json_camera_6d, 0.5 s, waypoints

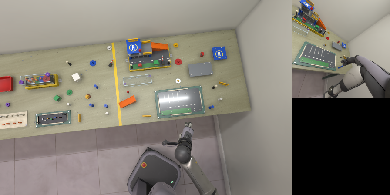R 193 180 1021, 0 16 99, 50 -86 14, 81, tips 13 -11 103, 20 89 104, 5 90 105, -9 34 56. Base. Camera 1319, 0 -16 -99
{"arm": {"position": [0.193, 0.180, 1.021], "rotation": [-0.866, -0.494, 0.080, 0.500, -0.855, 0.136], "gripper": 0.081, "thumb": [0.013, -0.011, 0.103], "index": [0.020, 0.089, 0.104], "middle": [0.005, 0.090, 0.105], "ring": [-0.009, 0.034, 0.056]}, "base": [0.000, 0.000, 0.000]}

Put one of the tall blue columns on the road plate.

{"arm": {"position": [0.191, 0.178, 1.022], "rotation": [-0.866, -0.493, 0.084, 0.500, -0.855, 0.137], "gripper": 0.081, "thumb": [0.013, -0.010, 0.103], "index": [0.020, 0.089, 0.104], "middle": [0.005, 0.090, 0.105], "ring": [-0.009, 0.034, 0.055]}, "base": [0.014, 0.090, 0.047]}
